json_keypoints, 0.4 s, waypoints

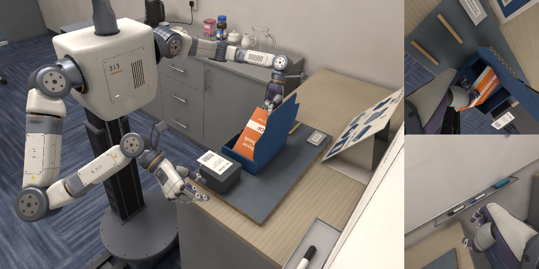R 552 -85 1057, 54 66 -53, 78 -63 0, 27, tips 15 18 124, 16 76 125, 6 43 74, -10 40 66, -21 39 59. L 435 440 982, 8 -92 -38, -13 -39 91, 0, tips 25 -45 123, 15 -66 125, 7 -45 63, -10 -43 56, -22 -42 51. Camera 892 -464 1663, -52 57 -63, 73 68 1
{"right": {"points": [487.5, -163.9, 1120.3, 533.4, -70.0, 1056.9, 570.0, -99.6, 1057.0], "thumb": [15.1, 17.6, 124.1], "index": [15.5, 75.9, 125.0], "middle": [6.1, 43.5, 74.4], "ring": [-10.1, 39.8, 66.3], "little": [-21.0, 39.2, 59.4]}, "left": {"points": [426.0, 550.1, 1027.8, 433.8, 435.7, 991.0, 436.4, 443.5, 972.8], "thumb": [25.1, -45.1, 123.2], "index": [14.9, -65.8, 125.0], "middle": [6.6, -45.4, 62.8], "ring": [-9.7, -42.7, 55.8], "little": [-21.9, -42.1, 51.0]}}

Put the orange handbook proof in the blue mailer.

{"right": {"points": [487.8, -164.8, 1120.3, 533.9, -71.0, 1056.8, 570.2, -100.4, 1056.9], "thumb": [15.1, 17.8, 124.5], "index": [15.5, 76.1, 125.0], "middle": [5.9, 43.6, 74.0], "ring": [-10.1, 39.8, 66.5], "little": [-21.3, 39.3, 59.9]}, "left": {"points": [427.8, 546.6, 1020.5, 435.2, 433.3, 980.6, 438.5, 441.5, 962.7], "thumb": [22.6, -55.8, 119.0], "index": [16.0, -56.7, 122.8], "middle": [6.5, -44.1, 63.2], "ring": [-9.8, -42.9, 55.6], "little": [-21.5, -41.3, 51.0]}}
